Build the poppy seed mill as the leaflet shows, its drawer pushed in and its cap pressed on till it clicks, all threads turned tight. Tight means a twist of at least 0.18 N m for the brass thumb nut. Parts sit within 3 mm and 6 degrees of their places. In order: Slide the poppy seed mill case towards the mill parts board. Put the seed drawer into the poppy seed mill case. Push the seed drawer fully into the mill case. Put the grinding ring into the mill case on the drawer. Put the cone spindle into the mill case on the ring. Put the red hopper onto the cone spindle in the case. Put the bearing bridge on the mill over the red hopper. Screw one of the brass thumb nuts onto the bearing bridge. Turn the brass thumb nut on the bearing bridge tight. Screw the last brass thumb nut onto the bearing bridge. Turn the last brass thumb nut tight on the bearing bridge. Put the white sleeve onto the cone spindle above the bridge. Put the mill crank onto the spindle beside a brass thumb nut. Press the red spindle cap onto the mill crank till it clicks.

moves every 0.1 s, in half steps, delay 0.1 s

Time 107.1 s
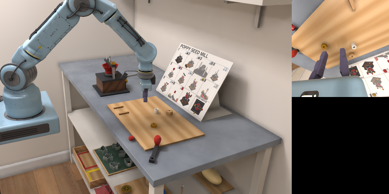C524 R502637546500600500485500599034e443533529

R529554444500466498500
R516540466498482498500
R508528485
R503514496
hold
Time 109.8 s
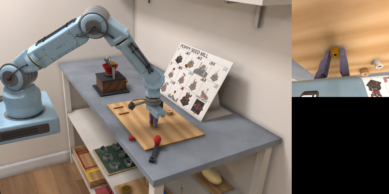C524 R509657532500600500457500590024e455548519

R466442569500468500500
R455430588500452500500e461446527
R450428597500440500500
R448432601500430502500
R447432606500422502500
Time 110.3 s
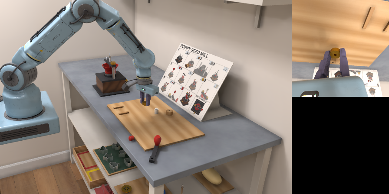C524 R498641554501600500424501565024e446535526

R447434604500420500500
R447434606502416500500
R447436607500414502500
R447440609500412502500
R447444607500410500500
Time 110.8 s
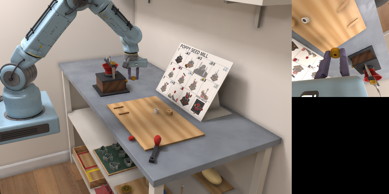C524 R483623583500600499400500491024e436526535

R445444608500410500500
R443446610500412502500e499500536
R444450614500412502500e505508540
R444456614500414500500
R442462616500418500500
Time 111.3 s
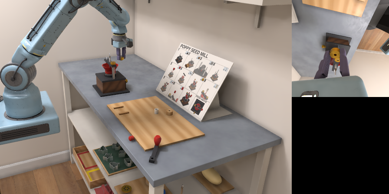C524 R467608613500600499441499419024e434525545

R442474616502426500500
R442486616502430500500
R445510608500438500500
R453532593500448500500
R469546560500466500500
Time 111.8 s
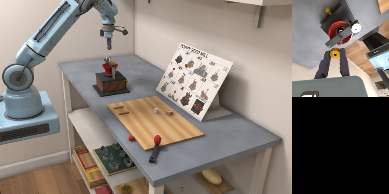C524 R451605643501600499503499400024e435531565

R484548530502484500500
R495536511502494500500e517522510
R501522504
hold
hold
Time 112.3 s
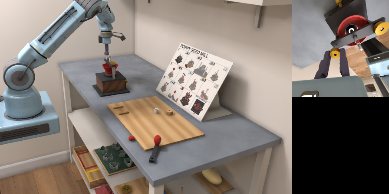C524 R448615650501600499515499401024e439538573

hold
R500500498
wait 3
R500504500
R500510500
R500514500
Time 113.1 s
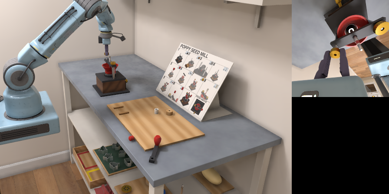C524 R448615649501600499515499401024e439538573

R500516500
R500516498
R500514498
R500510500
R500508500
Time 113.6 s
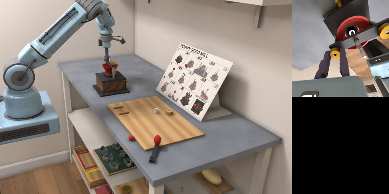C524 R448619649501600499515499401024e440540574

hold
hold
R496504499500538500500
R492504499500576500500
R490504501500592500500e468478516
R490504503500598500500e464478519
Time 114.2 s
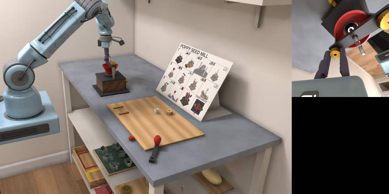C524 R447620649501600500487500401024e438539575

R491504505500600500500
R493504507500600500500
R495504509500604500500
R497504510500608500500
R499504510500606500500
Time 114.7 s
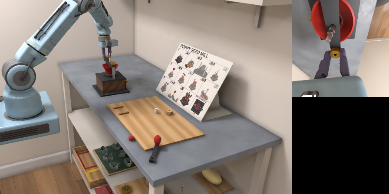C524 R445620651501600500412501453024e430534579

R501504510500608498500
R503504510500610498500e480498521
R505504509500610500500e482500520
R509504509500612500500e479498523
R511506507500612498500e479498523
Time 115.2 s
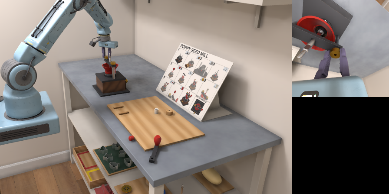C524 R445620654501600500413501550024e423532584

R513506504500612498500
R512504502500612500500
R514504500500614500500
R514506498500612498500
R513504494500614498500
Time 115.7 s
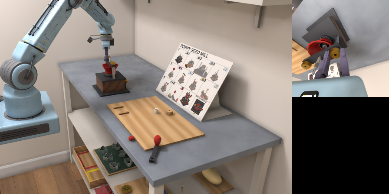C524 R447620655501600500500500600024e417532590

R513504492500614498500
R511504491500616498500
R509504489502612498500e479498511
R506504487502610498500
R504504487500612498500
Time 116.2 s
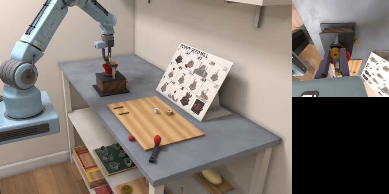C524 R450620654501600499587499548024e410531594

R502504488500608498500
R500504488502598498500
R501504490500574498500
R501504494500538498500
hold
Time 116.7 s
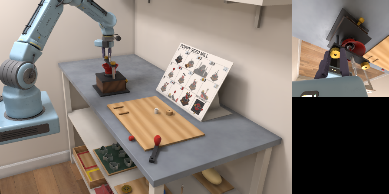C524 R450620651501600499592499461024e403531597

R502504498
hold
R502504498500500498510
R502504498500500498509
hold
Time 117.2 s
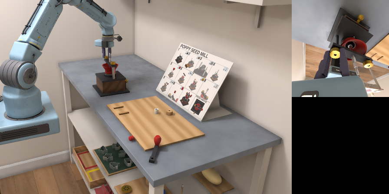C524 R450620651501600500590499456027e403530597

hold
R500500500500498500500
R504498499500492500500
R506498501500474500500
R505498505498444500500
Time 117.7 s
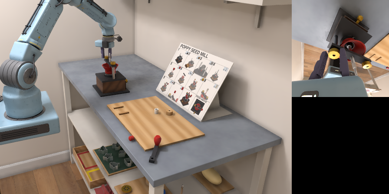C524 R451620651502600499592498461033e403531597

R503500510498418500500
R502500514500400500500
R500500514500394502500
R496500513498392502500e532506486
R491502511498394500500e530504486
